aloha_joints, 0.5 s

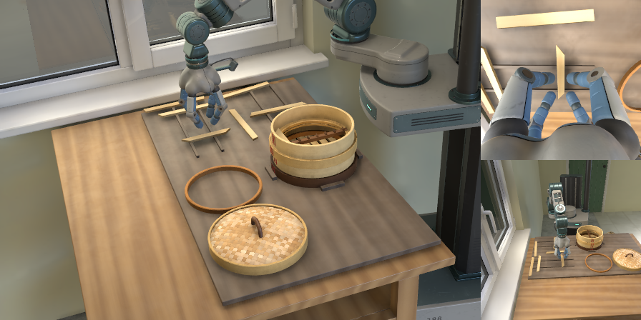R joints 44 -62 41 81 0 58 -39, 617 25 86, 0 0 -100, 55 84 0, 37, tips 0 -28 157, 28 0 157, 0 28 157, -28 0 158. Torso joints 583. Base. Camera 622 1754 1045, -4 -84 -54, -99 11 -8
[0.766, -1.078, 0.714, 1.416, 0.002, 1.016, -0.684, 0.23, 0.000, -0.028, 0.157, 0.028, 0.000, 0.157, 0.000, 0.028, 0.157, -0.028, 0.000, 0.158, 0.583, 0.000, 0.000, 0.000]

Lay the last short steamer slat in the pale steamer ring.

[0.772, -1.082, 0.752, 1.434, -0.004, 0.957, -0.695, 0.23, 0.000, -0.028, 0.157, 0.028, 0.000, 0.157, 0.000, 0.028, 0.157, -0.028, 0.000, 0.158, 0.583, 0.000, 0.000, 0.000]
